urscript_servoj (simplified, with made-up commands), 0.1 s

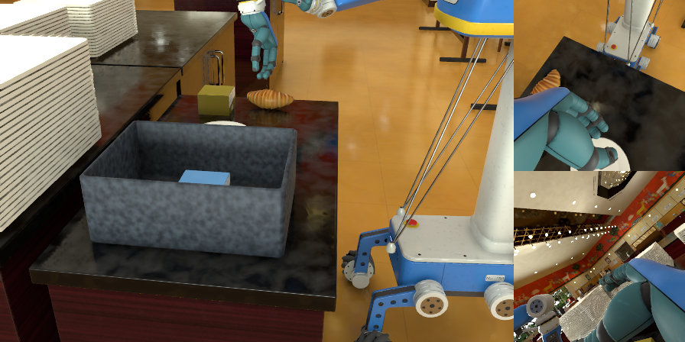R joints 2 62 -21 103 7 34 131, 522 -229 295, 9 99 5, 96 -10 26, 96, tips 15 -12 123, 21 106 124, 4 106 125. L joints 76 32 -76 69 87 -92 -63, 588 129 174, 12 65 -75, 43 65 63, 25, tips 15 -27 124, 21 -67 125, 4 -67 125. Torso joints 605. Camera 527 1352 518, 5 -89 -45, -100 -6 0
right: servoj([0.0350, 1.0892, -0.3682, 1.7942, 0.1220, 0.5966, 2.2834])
right: rq_move(0)
right: set_thumb([0.015, -0.012, 0.123])
right: set_index([0.021, 0.106, 0.124])
right: set_middle([0.004, 0.106, 0.125])
left: servoj([1.3249, 0.5662, -1.3312, 1.2081, 1.5186, -1.6036, -1.1017])
left: rq_move(190)
left: set_thumb([0.015, -0.027, 0.124])
left: set_index([0.021, -0.067, 0.125])
left: set_middle([0.004, -0.067, 0.125])
set_torso([0.605])

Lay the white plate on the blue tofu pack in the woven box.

right: servoj([0.0353, 1.0893, -0.3682, 1.7951, 0.1220, 0.5952, 2.2835])
left: servoj([1.2952, 0.6136, -1.3445, 1.3531, 1.4258, -1.5027, -1.2947])
left: rq_move(189)
left: set_middle([0.004, -0.067, 0.126])
